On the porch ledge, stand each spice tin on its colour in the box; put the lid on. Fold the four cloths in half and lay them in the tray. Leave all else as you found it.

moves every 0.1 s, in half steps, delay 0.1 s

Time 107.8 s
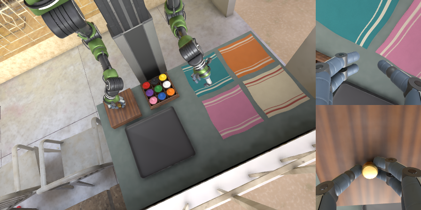C564 R387752362500600500591500541018t500482647i512517647m488517647e367677445 L516729379500600500575500434031t500524645i512477647m488477647e486691473

Rt500508497i500493498m500497499
Rt500520491i500484494m500489495
Rt500530485i500476490m500481491
Rt500530483i500474488m500478489
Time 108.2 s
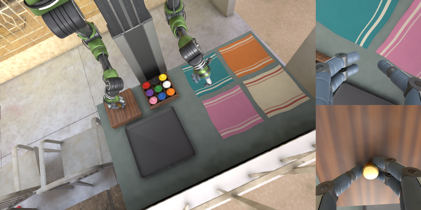C564 R387752362500600500591500541013t500485645i512515646m488515646e367677445 L516729379500600500575500434031t500524645i512477647m488477647e486691473

hold
Rt500528484
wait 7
R500496500
hold
hold
hold
R500492500
R500486500
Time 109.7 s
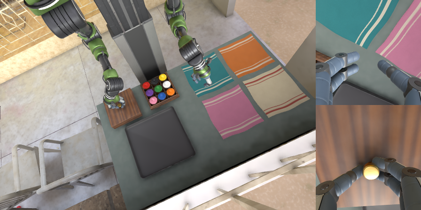C564 R387752362500600500591500541011t500487644i512515646m488514646e367677445 L516729379500600500575500434031t500524645i512477647m488477647e486691473

R500474500
R500464500
R500454500
R500446500
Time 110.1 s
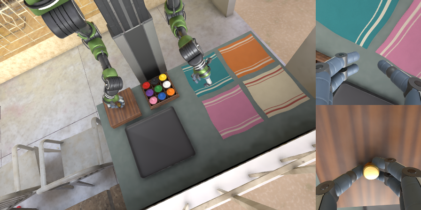C564 R387749362500600500591500541011t500487644i512515646m488514646e367677446 L516729379500600500575500434031t500524645i512477647m488477647e486691473

R501444496
R501446490
R499454481
R500460473500502500500
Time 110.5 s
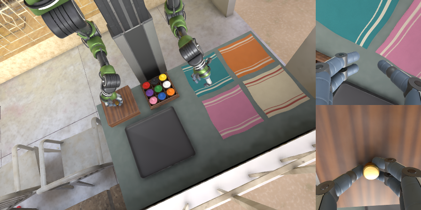C564 R387741362500600500591500541011t500487644i512515646m488514646e367676447 L516729379500600500575500434031t500524645i512477647m488477647e486691473

R498468464
R499476456
R498480449
R498484445
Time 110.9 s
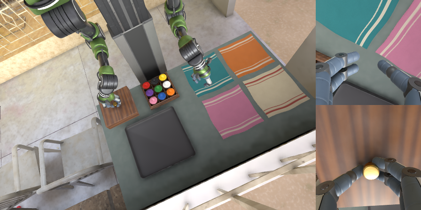C564 R387736357500600500592500540011t500487644i512515646m488514646e373680445 L516729379500600500575500434031t500524645i512477647m488477647e486691473

R498486445t500527485m500479489
R498486445
R497488449
R497488453
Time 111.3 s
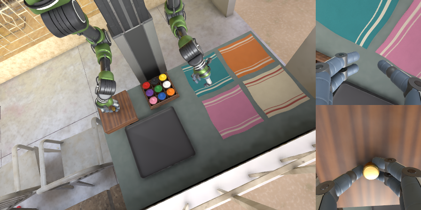C564 R386734348500600500592500540011t500487644i512515646m488513645e380685438 L517729379500600500575500434031t500524645i512477647m488477647e486691473

R498490464
R500492473
R500494485
hold
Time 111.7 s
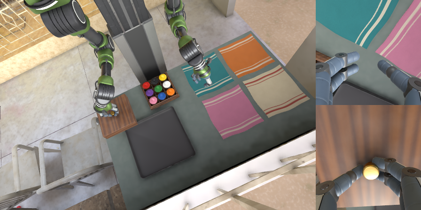C564 R386732342500600500592500540011t500487644i512515646m488513645e383689432 L517729379500600500575500434031t500524645i512477647m488477647e486691473

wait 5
R499498502
hold
hold
R500498500 B499503500
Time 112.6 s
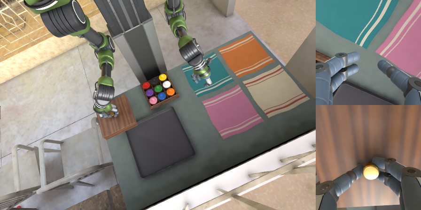C564 R386732341500600500592500540011t500487644i512515646m488513645e384689431 L517729379500600500575500434031t500524645i512477647m488477647e486691473

B497510500
B495521500
B492533500
B489543500
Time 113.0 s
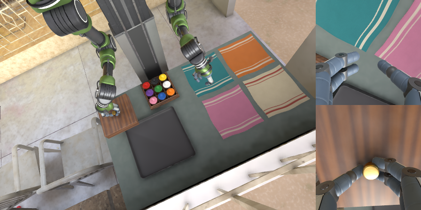C564 R389733344500600501592499540011t500487644i512515646m488513645e387689433 L520729381501600500575500434031t500524645i512477647m488477647e489691475

B486552500
B484559500
B483564500
B483566501
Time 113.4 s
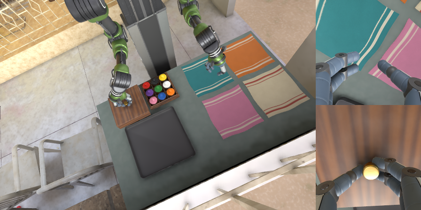C564 R408732359500600500592500540011t500487644i512515646m488513645e403689447 L539729396500600500575500434031t500524645i512477647m488477647e505691489

B483567501
B483567500
B483564500
B484558500
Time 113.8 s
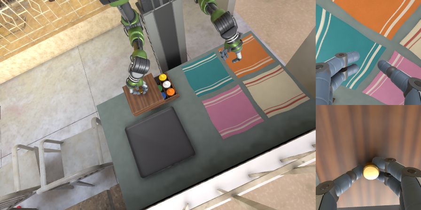C564 R431732376500600500592500540011t500487644i512515646m488513645e426689464 L561729414500600500575500434031t500524645i512477647m488477647e527691506

B486551500
B489543500
B492533500
B495522500
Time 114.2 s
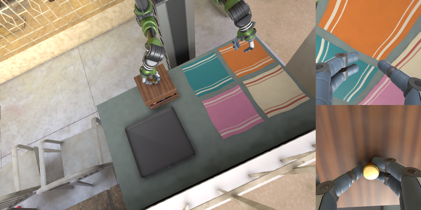C564 R447732390500600500592500540011t500487644i512515646m488513645e443689479 L578729428500600500575500434031t500524645i512477647m488477647e545691521

B497510500
hold
Rt500526486m500478489
hold
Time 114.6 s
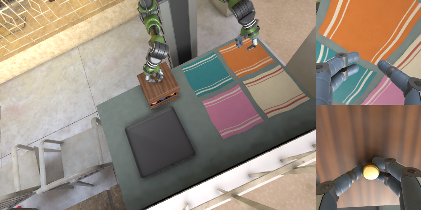C564 R450732392500600500592500540011t500487644i512515646m488513645e448689482 L581729430500600500575500434031t500524645i512477647m488477647e550691524

hold
hold
hold
R506496502 B499498500
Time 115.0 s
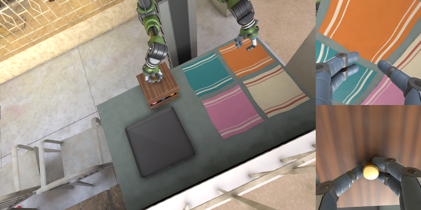C564 R450732392500600500592500540010t500486644i512515646m488513645e448689482 L581729430500600500575500434031t500524645i512477647m488477647e549691524

R510498501 B498495500
R516498501 B497492500
R520498502 B497490500
R524498503 B496489500
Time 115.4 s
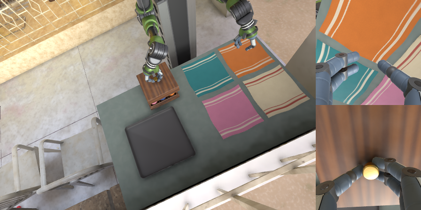C564 R450732392500600500592500540010t500486644i512515646m488513645e445689482 L578729430500600500575500434031t500524645i512477647m488477647e548691524

R524498503 B497490500
R518498501 B498494500
R512496502
hold
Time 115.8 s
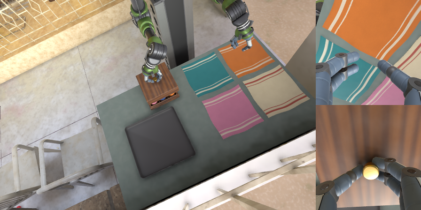C564 R449733392500600500592500540010t500486644i512515646m488513645e438690479 L574729430501600500575500434031t500524645i512477647m488477647e544691524

hold
hold
hold
hold
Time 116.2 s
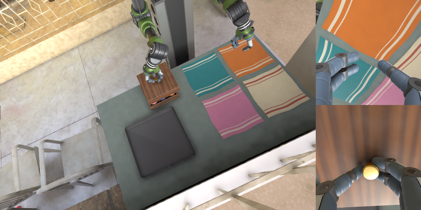C564 R450732392500600500592500540010t500486644i512515646m488513645e438690479 L575729430500600500575500434031t500524645i512477647m488477647e544691524

hold
R498500499
R496502499
R492504498
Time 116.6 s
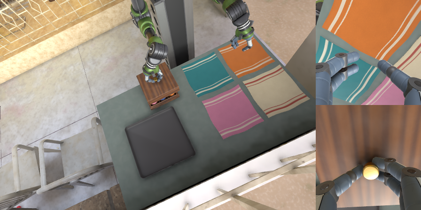C564 R450733392500600500592500540010t500486644i512515646m488513645e438690479 L575729430500600500575500434031t500524645i512477647m488477647e544691524

R491506495
R489508495
R491510495
R492510498
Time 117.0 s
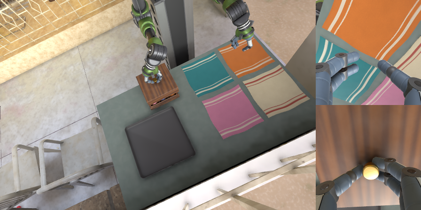C564 R448734391500600500592500540010t500486644i512515646m488513645e439690479 L575729430500600500575500434031t500524645i512477647m488477647e544691524

R496512499
R498512499
R498512499
R498512499
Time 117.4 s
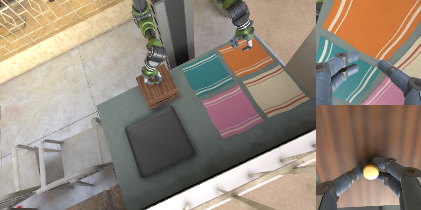C564 R448736391500600500592500540010t500486644i512515646m488513645e440690480 L575729430500600500575500434031t500524645i512477647m488477647e544691524

R499512502
R499514502
R499512502
R500512500
